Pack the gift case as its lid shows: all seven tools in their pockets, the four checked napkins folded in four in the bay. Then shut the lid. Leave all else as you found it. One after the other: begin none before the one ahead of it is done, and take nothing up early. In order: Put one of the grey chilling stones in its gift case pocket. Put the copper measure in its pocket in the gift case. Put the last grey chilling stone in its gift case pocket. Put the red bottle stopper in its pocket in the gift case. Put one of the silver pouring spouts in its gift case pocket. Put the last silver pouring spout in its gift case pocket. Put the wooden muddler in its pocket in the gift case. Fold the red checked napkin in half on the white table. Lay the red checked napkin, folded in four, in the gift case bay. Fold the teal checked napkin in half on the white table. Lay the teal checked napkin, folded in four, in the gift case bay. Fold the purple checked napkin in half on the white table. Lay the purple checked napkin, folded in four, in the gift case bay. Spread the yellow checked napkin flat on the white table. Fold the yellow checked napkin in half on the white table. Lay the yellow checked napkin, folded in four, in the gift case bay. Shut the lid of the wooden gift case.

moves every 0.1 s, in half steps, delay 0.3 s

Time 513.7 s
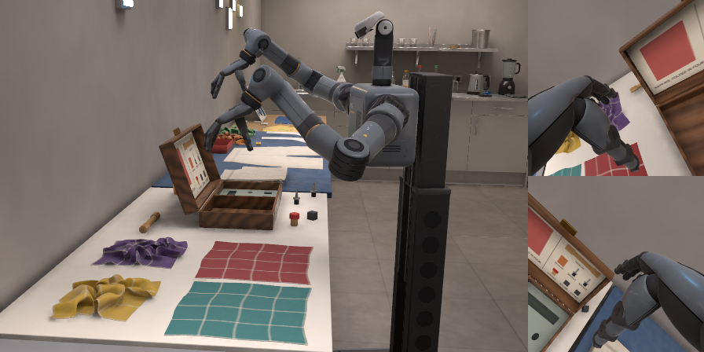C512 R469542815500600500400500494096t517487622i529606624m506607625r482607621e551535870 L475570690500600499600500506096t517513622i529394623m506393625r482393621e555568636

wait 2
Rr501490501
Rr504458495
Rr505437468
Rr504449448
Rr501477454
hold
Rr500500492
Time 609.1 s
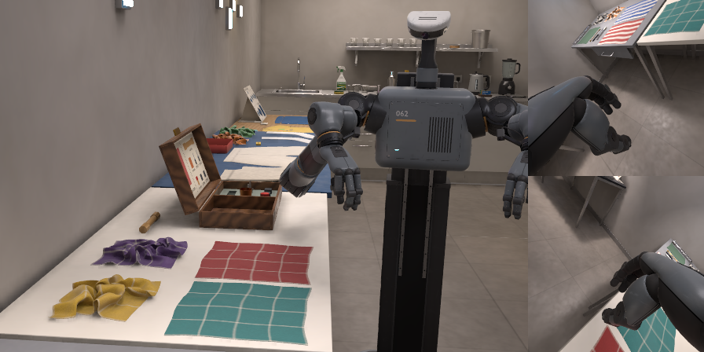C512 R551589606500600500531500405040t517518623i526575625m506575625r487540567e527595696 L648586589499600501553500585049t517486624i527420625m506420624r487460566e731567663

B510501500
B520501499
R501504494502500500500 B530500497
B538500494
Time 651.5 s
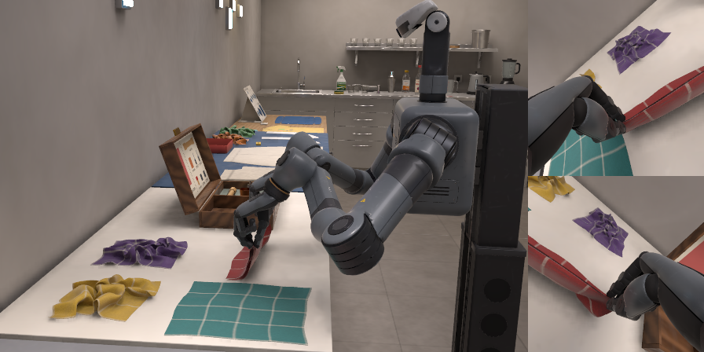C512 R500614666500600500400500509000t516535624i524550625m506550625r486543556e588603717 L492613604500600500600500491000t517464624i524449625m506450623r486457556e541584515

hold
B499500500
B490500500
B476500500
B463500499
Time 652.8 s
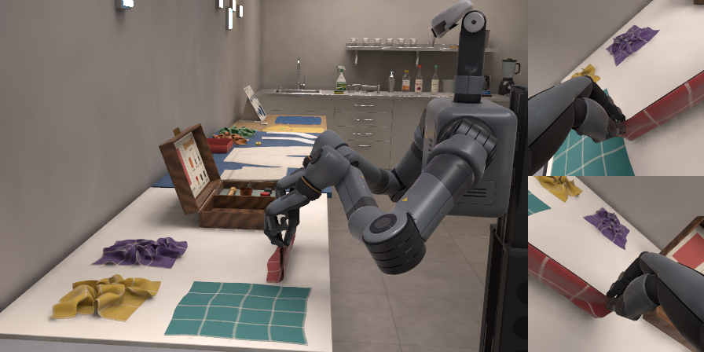C512 R518613663500600500400500510000t516535624i524550625m506550625r486543556e605602714 L510612602500600500600500491000t517464624i524449625m506450623r486457556e558583513

hold
hold
hold
hold
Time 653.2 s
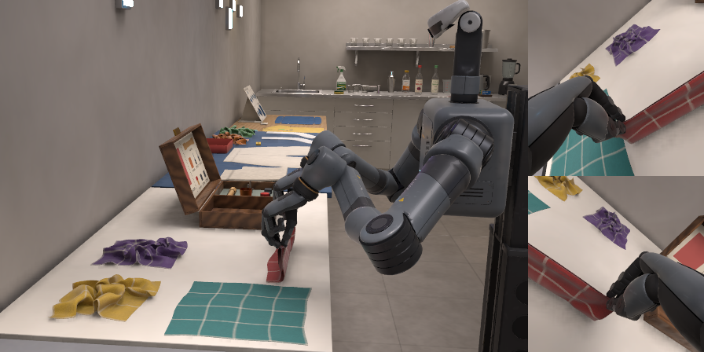C512 R518613663500600500400500510000t516535624i524550625m506550625r486543556e605602714 L509612602500600500600500491000t517464624i524449625m506450623r486457556e557583513

hold
hold
hold
hold
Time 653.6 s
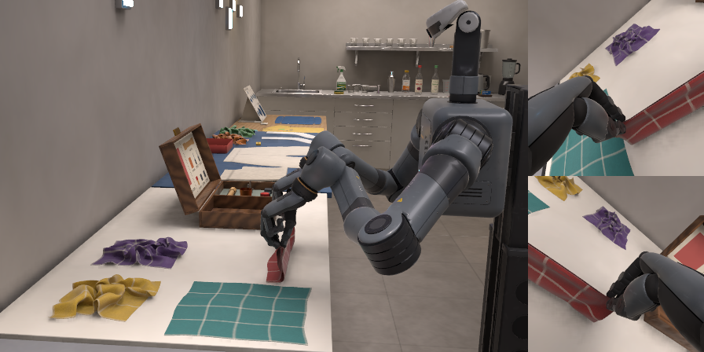C512 R517614663500600500400500510000t516535624i524550625m506550625r486543556e605602714 L509612602500600500600500491000t517464624i524449625m506450623r486457556e557583513

hold
R502488500 L502488500
R500478500 L500478500
R498466500 L498466500
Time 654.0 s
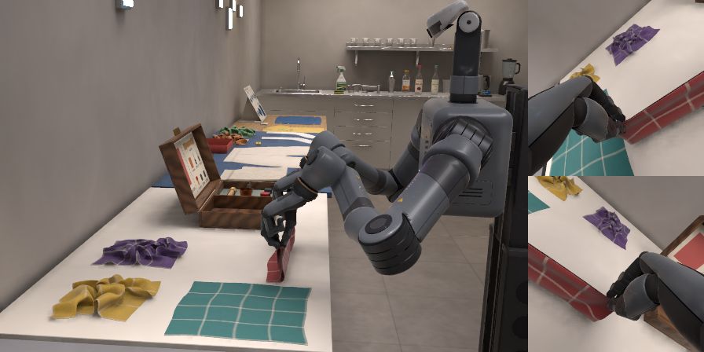C512 R517614663500600500400500510000t516535624i524550625m506550625r486543556e605602714 L509612602500600500600500491000t517464624i524449625m506450623r486457556e557583513

R496460500 L496460500
R486458501 L486458501
R476466502 L474466503
R464484503 L464486501
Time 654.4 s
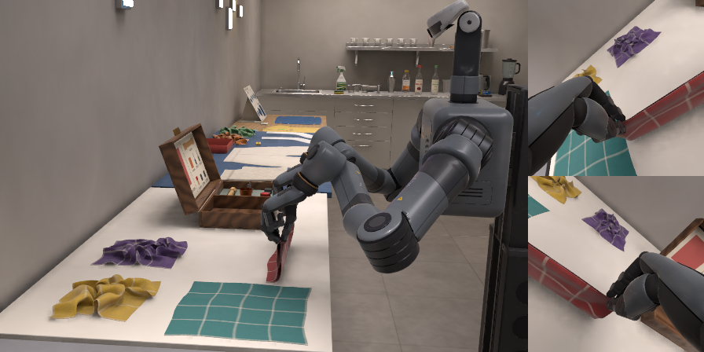C512 R517609663500600500400500510000t516535624i524550625m506550625r486543556e602602714 L509608602500600500600500491000t517464624i524449625m506450623r486457556e556582513

R456502504 L458502504
R456510504 L456510504
R458514504 L456514504
R458516504 L458516504
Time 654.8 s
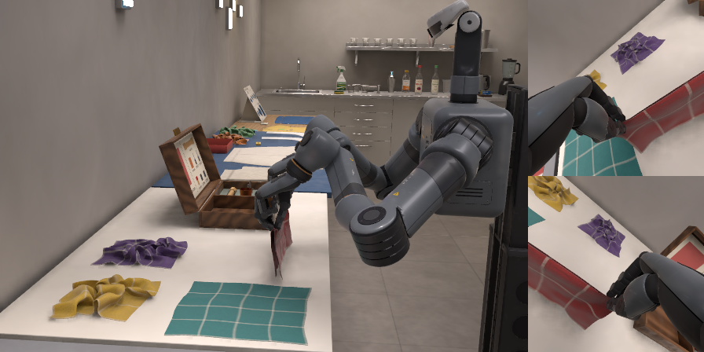C512 R512603664500600500400500510000t516535624i524550625m506550625r486543556e595600713 L504601603500600500600500491000t517464624i524449625m506450623r486457556e553580515

R458520504 L458518504
R460524502 L460524504e493498507
R464528503 L462528504
R466530503 L464530503
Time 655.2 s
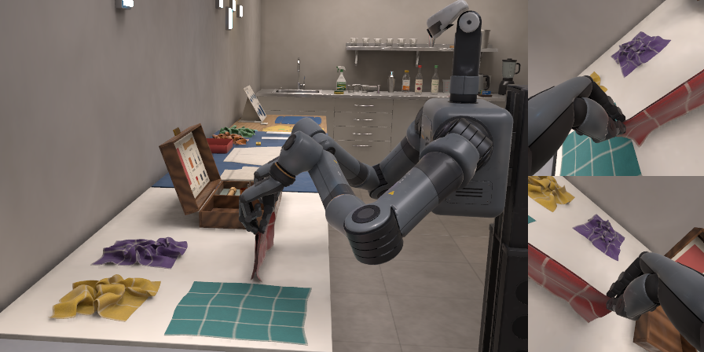C512 R502606665501600500400501510000t516535624i524550625m506550625r486543556e589599710 L494605603501600500600499491000t517464624i524449625m506450623r486457556e550580519

R466530501 L466530503
R466530501 L466532503
R466530503 L466532503
R466530503 L466530505
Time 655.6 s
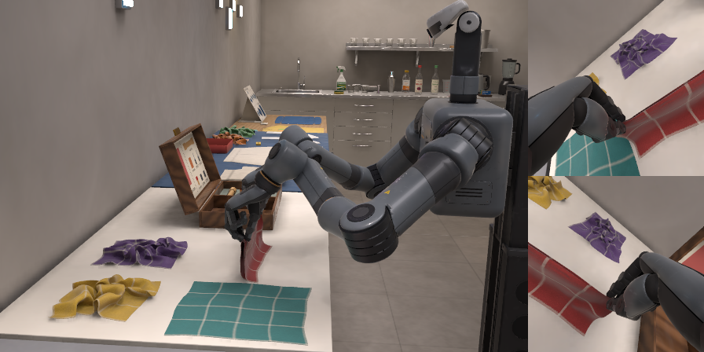C512 R495611665501600500400501510000t516535624i524550625m506550625r486543556e587599709 L486610604501600500600499491000t516464624i524449625m506450623r486457556e549580520

R466530501 L466530503
R466532501 L468530503
R466532503 L468532503
R466530501 L466530503
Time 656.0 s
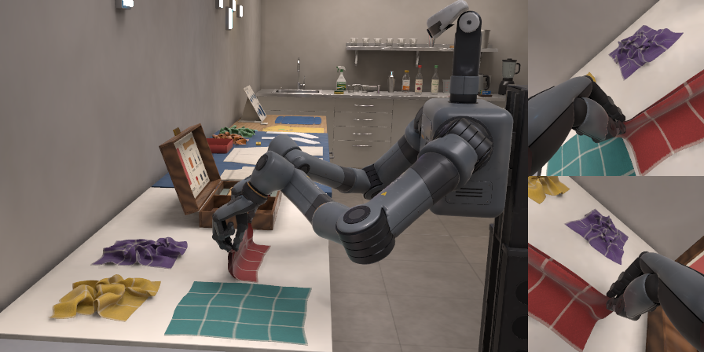C512 R487618666501600500400501510000t516535624i524550625m506550625r486543556e585599707 L479616605501600500600499491000t516464624i524449625m506450623r486457556e548582523

R466528501 L464530505
R464526503 L462526504
R462522504 L462522506
R464518501 L464518503e488494517
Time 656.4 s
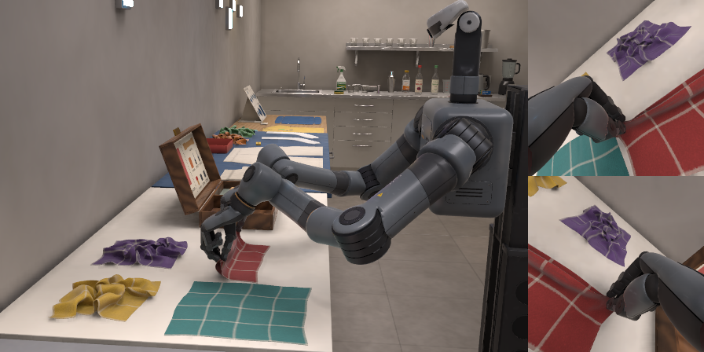C512 R480624666500600500401500510000t516535624i524550625m506550625r486543556e581599704 L472623606501600500600499491000t516464624i524449625m506450623r486457556e547583527

R466512501502498500500 L466514503
R474510503 L472508501
R480506502500500502500 L482508502
R490504501 L492504501
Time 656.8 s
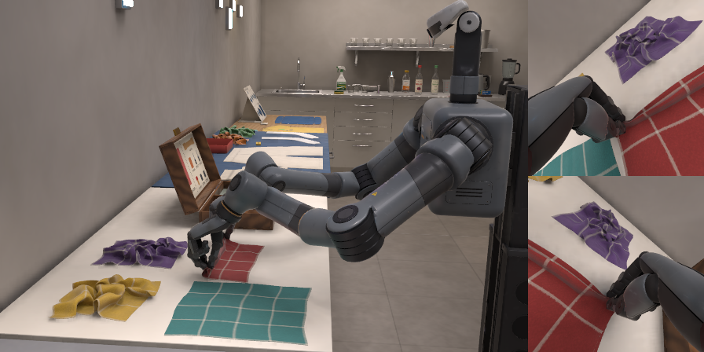C512 R472629667500600499401500510000t516535624i524550625m506550625r486543556e577597701 L464628606501600500600499491000t516464624i524449625m506450623r486457556e544583532

L498500500
hold
hold
Rt504527489 Lt504471488i499516493
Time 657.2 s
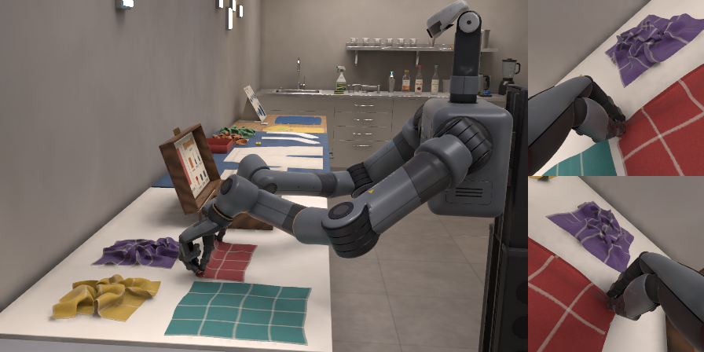C512 R467631668500600500400500510000t516535624i524550625m506550625r486543556e574596699 L459630607500600500600500491000t516464624i524449625m506450623r486457556e543583534

Rt503519493i499492497m500495496r500499503 Lt503479492i499509496m500503497r500501502
Rt501503498i501508501m500507499r500497506 Lt501496497i501495500m500492500r500501505
Rt500492500i501515500m500516500r500499506 Lt500508499i501486500m500484501r500502509
Rt500489500i502516500m500517501r500499506 Lt500511500i501484500m500485501r500501508
Rt500489501i501514500r500500506 Lt500512501i501487499
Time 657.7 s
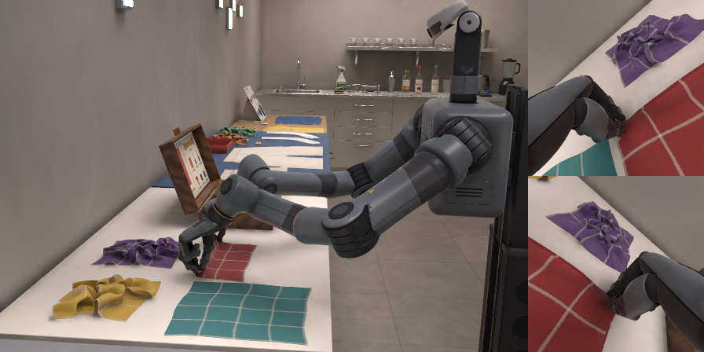C512 R467631667500600500400500510000t517536624i524551625m506550624r487542558e574596699 L459630607500600500600500491000t517463624i524448625m506449624r487458557e543583534

Rt500495500i501505499m500504500 Lt500505500i501495499r500500502
Rt500499500i500501499r500500502 Li500499500m500499500
Ri500499500 Lm500501500
Lm500501500
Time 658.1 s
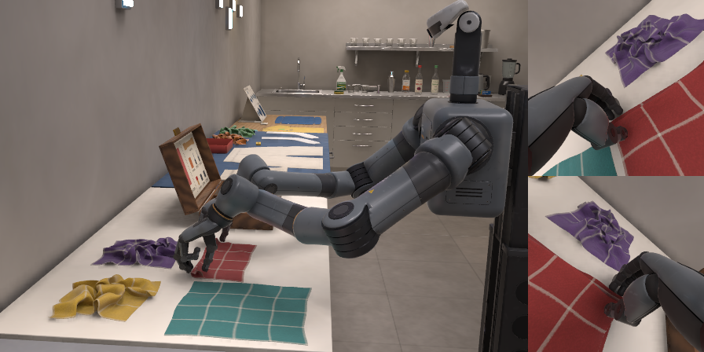C512 R467631668500600500400500510025t517526623i525568625m506568625r487540566e574596699 L459630607500600500600500491025t517474623i525432624m506432624r487459566e543583534

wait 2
R498480500t500497500i500503500m500503500 L496480500t500504501i500497500m500496500
R496460502500498500500 L494460501500502500500
R502452500500490500500t500494500i501506500m500506500e492480517 L496452502500510500500t500506500i501495500m500494500
R514458495500480500500t500498500i500502500m500502500 L500458504500520500500t500502500i500498500m500498500
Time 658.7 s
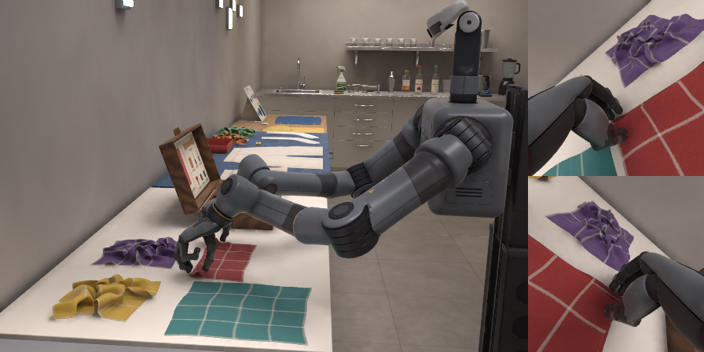C512 R467631668500600500400500510025t517526623i525567625m506567624r487540567e574596699 L459630607500600500600500491024t517474623i525432625m506433624r487460566e542582534

R519470492500474500500t500496500i500503500m500503500 L503470506500526502500t500503500i500497500m500497500
R521484490500470500500t500498500i500502500m500502500 L505484506500528500500
R523492490500470500500t500497500 L505492508502530500500t500502500i500498500m500498500
R523494490500470500500i500502500m500502500 L505492506502532500500t500502500i500498500
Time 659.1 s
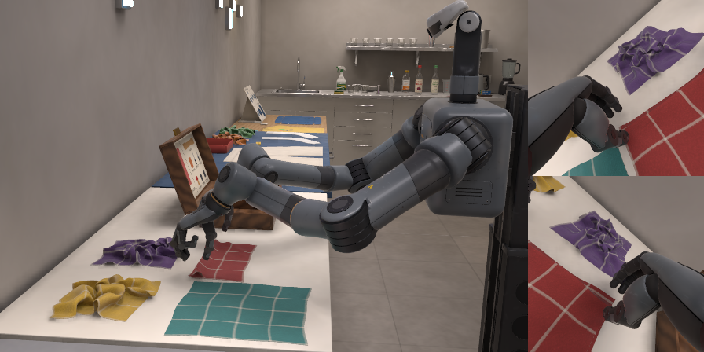C512 R468622667500600500400500499034t517522623i526572625m506572624r487540567e573593703 L458620607500600500598500481034t517479624i526428625m506428624r487460566e541579532

R523492490500470500500 L507492505500530500500m500499500
R523490490500470500500t500499500i500502500 L505490506500530500500t500502500i500498500m500498500
R523492490500470498500t500499500m500501500 L505490506500530500500
R523492490500470498500t500498500m500501500 L505492506500530500500
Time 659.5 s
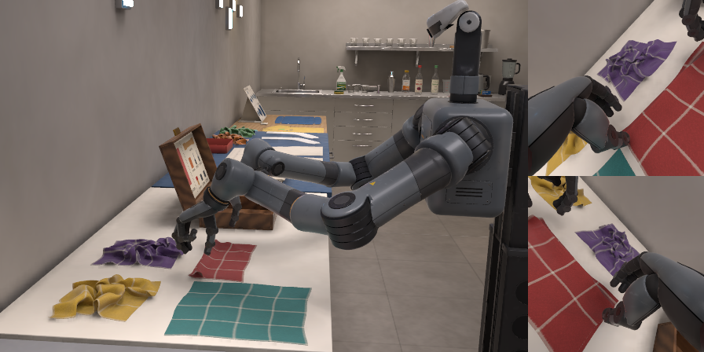C512 R473620665499600500403500477039t517519623i526575625m506575624r487540567e576592707 L459618609500600500591500459039t517481624i526425625m506426624r487460566e541576529

R523492490500470500500 L505492508500530500500t500501500
R523492492500470500500i500501500m500501500 L505492506500530500500t500501500i500499500m500499500
R523492490500470500500m500501500 L507492505500530500500e494482497
R523492490500470500500t500499500i500501500m500501500 L505490506502530500500t500502500i500499500m500499500e494482497
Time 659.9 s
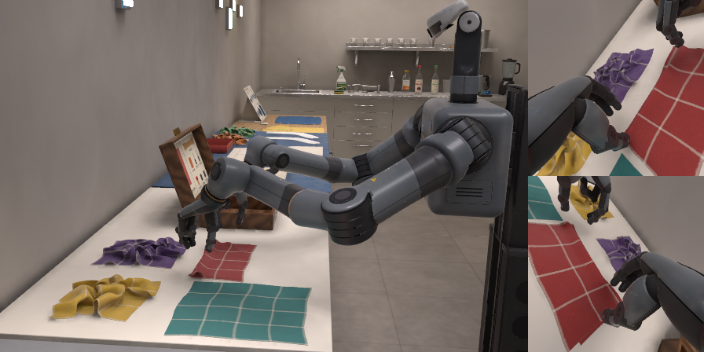C512 R478618662500600500409500458041t516518623i526576625m506576624r487540567e577591710 L460617610500600500582500442042t517482624i526424625m506424625r487460566e541574528

R523492490500470500500m500501500 L505490506502530500500m500499500
R523492490500470498500t500498500i500501500m500501500 L505492506500530500500i500499500m500499500
R523492490500470498500m500501500 L505492508500530500500i500499500m500499500
R523492490500470500500i500501500m500501500 L505492508500528500500t500501500i500498500m500499500
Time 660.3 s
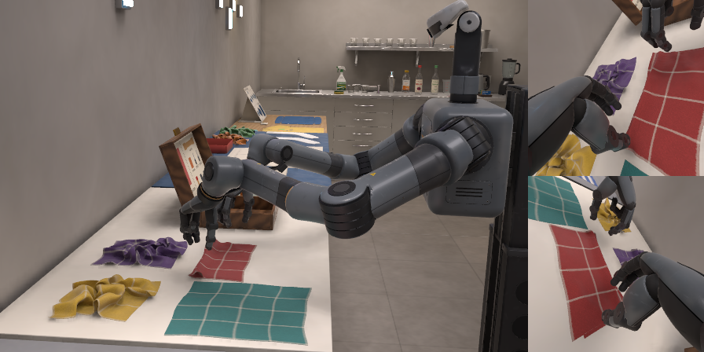C512 R483616660499600500421500439044t516517623i526577625m506577625r487540567e579589713 L461615611500600500566500425044t516483624i526423625m506423625r487460566e539571528

R521492490500472500500i500501500m500501500 L505492506500526500500i500499500
R517492492500476500500i500501500m500501500 L505490506500524500500i500499500m500499500
R514494495500480500500 L504494504500520500500
R510496495500486498500 L502498502500514500500
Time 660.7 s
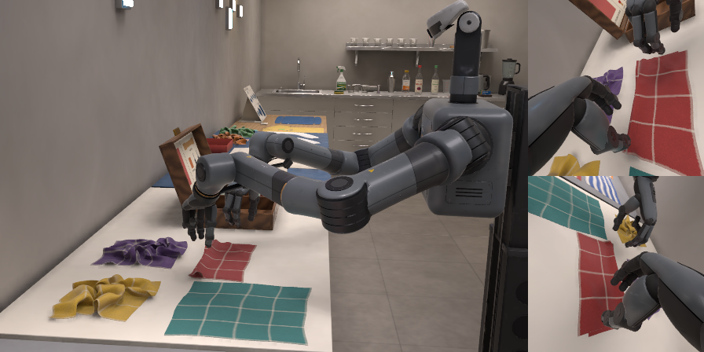C512 R488614658499600500439500421046t516515623i526578625m506578625r487540567e579587715 L462613613500600500546500411046t516485624i526422625m506422625r487460566e537569530

R506498497 L500498502
R502500500500498500500 L500498500500502500500
hold
hold
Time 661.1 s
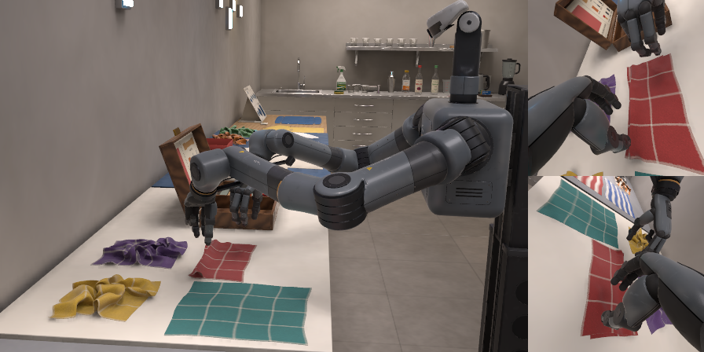C512 R491613656500600500450500414047t516515623i526579625m506579625r487540567e578586715 L463612614500600500534500406047t516485624i526421625m506421625r487460566e537568531

R499504490500496500500 L499504510500506500500
R496510478500488500500t500501500i500499500 L498510520500512500500t500499500i500501500
R491514467500482500500m500499500 L495514531500518500500m500501500
R488518461502478500500i500498500m500498500 L493518535500522500500i500502500m500502500
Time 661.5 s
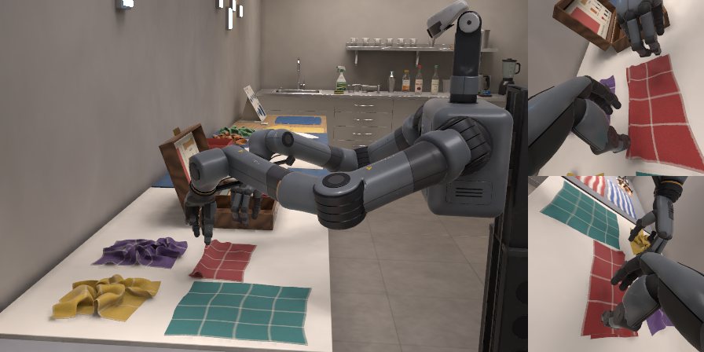C512 R491613656500600500450500413047t516515623i526579625m506579625r487540567e578586715 L463612614499600500534500406047t516485624i526421625m506421625r487460566e537568531

R488518459502476500500t501504500i500498500r500500499 L494520539500524500500t501496500i500502500
R490518457500474500500t500502500m500498500r500499500 L494520539500524500500t500498500m500502500
R490520457500476500500t500505500i500497500m500498500r500500499 L494518539500524500500t501495499i500503499m500502499
R490522459500476500500t500499500i500499500m500499500r500500501 L496520539500524500500t500501500i500501500m500501500
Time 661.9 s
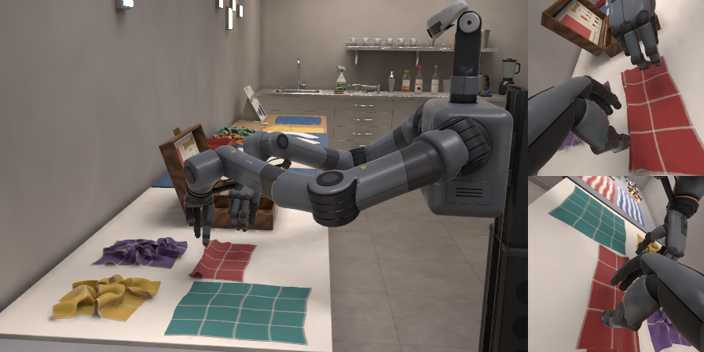C512 R489616650500600500461500408046t516516623i526578625m506578625r487540567e574586711 L462615620500600500522500402046t516484624i526422625m506422625r487460566e534569539

R488524461500478500500t500499500 L500524538500522502500t500501500
R491528465500480500500i500501500 L501528534500518502500
R493526473500484502500 L501526526500514500500
R496518480500488502500 L502520518500512500500
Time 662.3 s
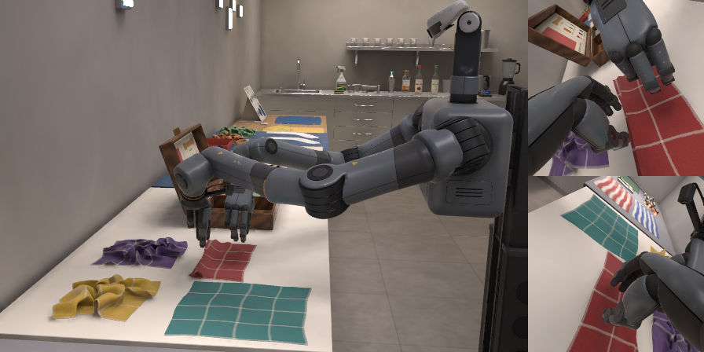C512 R487621641500600500478500402040t517519623i526575625m506576625r487540566e567585704 L461619628500600500503500400039t517480623i526425624m506424624r487460566e531568552

R499510488 L501508512
R500502496 L500502504
hold
hold
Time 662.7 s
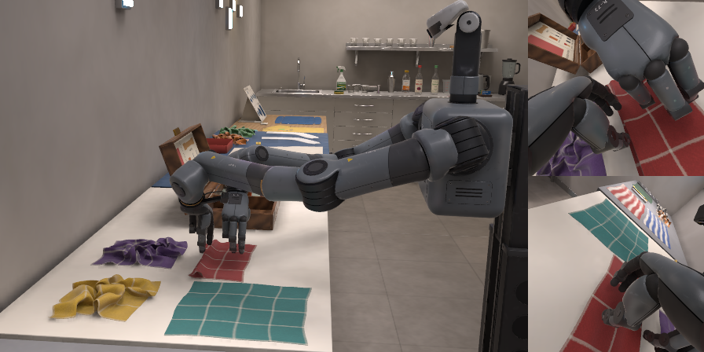C512 R485626635500600500491500400042t517517623i526576625m506576625r487540567e562585697 L461625634500600500491500400041t517482624i526424625m506424625r487460566e530568564

hold
R500508500 L502508500
R500518500 L502518500
R500522498 L502522500
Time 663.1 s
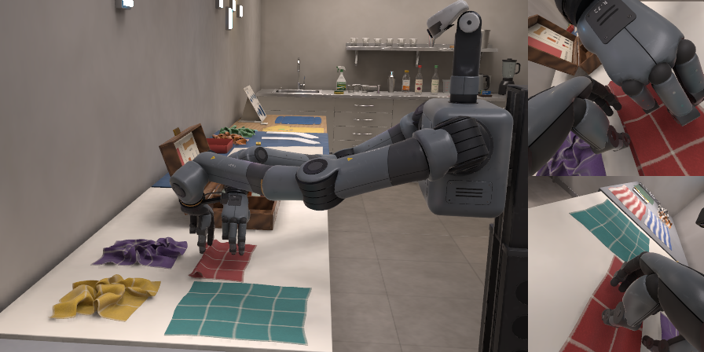C512 R485626635500600500491500400042t517517623i526576625m506576625r487540567e563585697 L461625634500600500491500400041t517482624i526424625m506424625r487460566e530568564

R500522498 L502522498
R500522500 L502522498
R500520500 L502520500
R500512500
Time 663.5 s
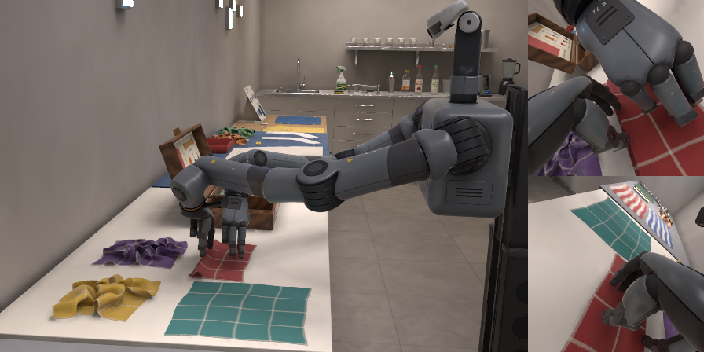C512 R485629635500600500491500400042t517517623i526576625m506576625r487540567e563586697 L461628634500600500491500400041t517482624i526424625m506424625r487460566e531569564

L500504500
hold
hold
hold
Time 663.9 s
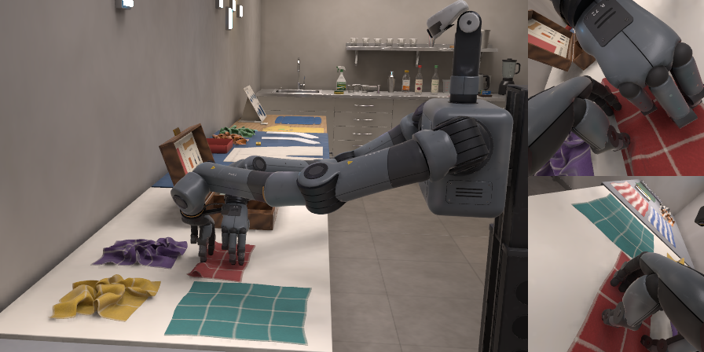C512 R485633634500600500491500400042t517517623i526576625m506576625r487540567e563587696 L462632634500600500491500400042t517482624i526424625m506424625r487460566e531570566

R500502500 L502500500
L504502500
R500504500 L506504499
R498506500i500501499 L506504499
hold
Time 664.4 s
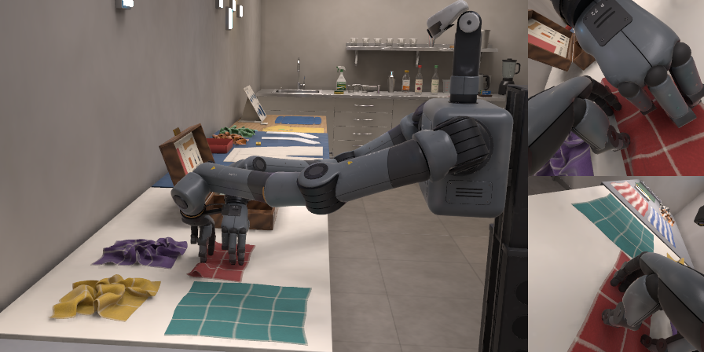C512 R485633634500600500491500400042t517517623i526576625m506576625r487540567e563587696 L462632634500600500491500400042t517482624i526424625m506424625r487460566e531570565

L500504500
R500506500
hold
Rt500502500i500499500m500497500 Lt500498500i500503500m500503500
R498504500t500504500m500498500r500500499 Lt501494499i500504499
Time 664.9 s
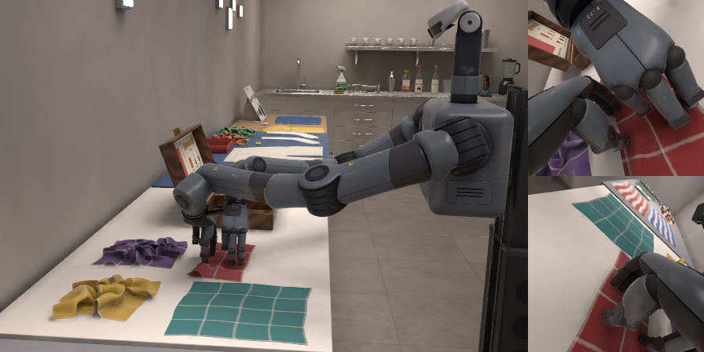C512 R485633634500600500491500400042t517517623i526576624m506576625r487540567e563587695 L463632634500600500491500400042t517482623i526424625m506424625r487460566e532571564

Rt501514498i500494500m500494498r500500497 L500502500t501484497i499508498m500507498r500500498
R500504500t502524495i499489499m500490497 Lt502475494i499512497m500511496r500500497
Rt502525493i499488498m500488496r500500497 Lt501481496m500509498
Rt501514497i499491499m500492499r500500497 Lt500494499i500505500m500504500r500500497
Rt500501501i500497500m500497501r500500497 Lt500504502i500500501r500500497
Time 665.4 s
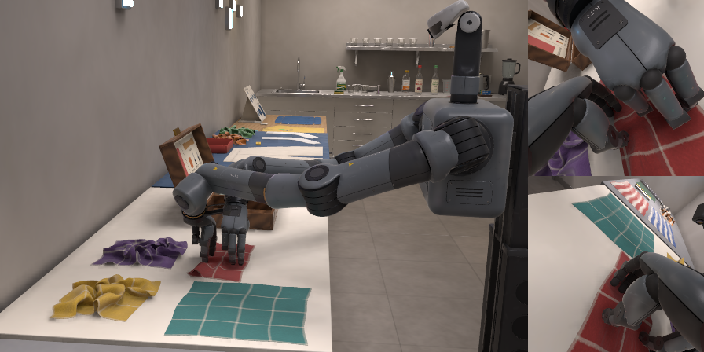C512 R485633634500600500491500400036t517521623i526575624m506573624r487540566e563587695 L463632634500600500491500400032t517476623i526429624m506428624r487460566e532571564

Rt499493503i500500501m500500502r500500497 Lt500506502m500500501
Rt499493503r500500497 Lt500506502i500499501m500499501r500500497
Rt500499501i500498500m500498500 Lt500500501i500502500m500502500r500499498
Rt501510497i499493499m500493498r500501498 Lt501490497i499507499m500506498
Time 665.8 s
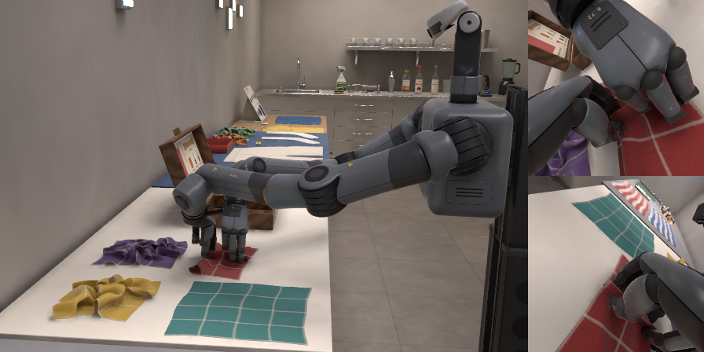C512 R485634634500600500491500400004t518542619i525563623m506562622r487540562e563587696 L463632634500600500491500400009t518462620i525437623m506436622r487459562e532571564

Rt502517494i499490498m500490497 Lt502481493i499511497m500510497r500499498
Rt502516494i499491498r500501498 Lt502483493m500509497r500499498
Ri499492498m500493498r500501498 Lt501486495i499508498
Rt502514494i499491497m500493497 Li499509497m500506498r500499499
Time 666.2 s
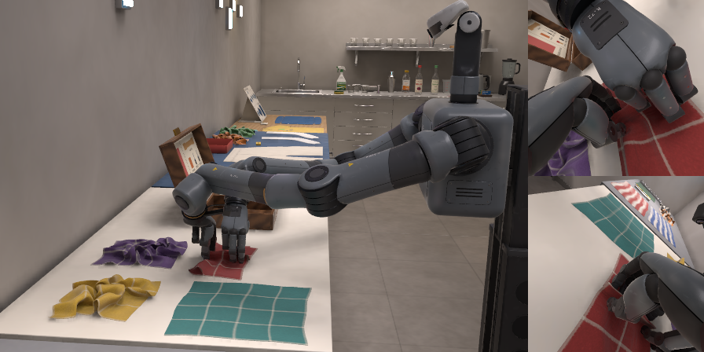C512 R485634634500600500491500400005t518539621i525561623m506560622r487541559e563587696 L463632634500600500491500400009t518464621i525439623m506437623r487459559e532571564

Ri499490497m500492497r500501499 Lt501486494
Rt502515494m500492497 Lt502485494i499510497m500507498
Lr500500499
Rt502516494i499490497m500491497 Li499511497
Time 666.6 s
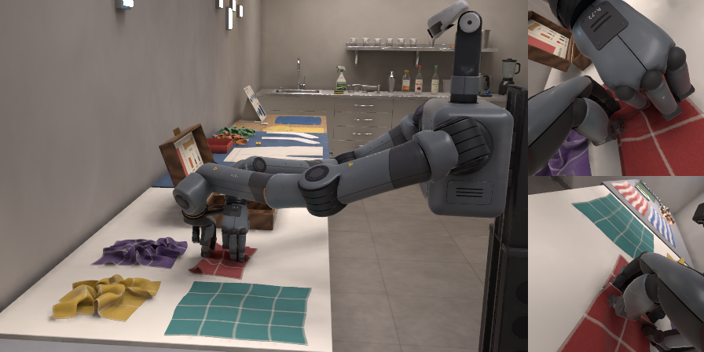C512 R485633634500600500491500400000t518543620i525559624m506556623r486543556e563587696 L463632634500600500491500400000t518459620i525441623m506442622r486457557e532571564

R498502500t502516493i499489496m500491496 L498502500t502484493m500508497
R498498500m500490496 L498498500i499511496
R500492500t502517493i499489496 L500492500t502483493i499511496m500508497
R500484500 L500486498
R500480500i499489496 L500482498i499512496m500508497e495488490
R502478500t502517492m500490495 L500478500t502482493
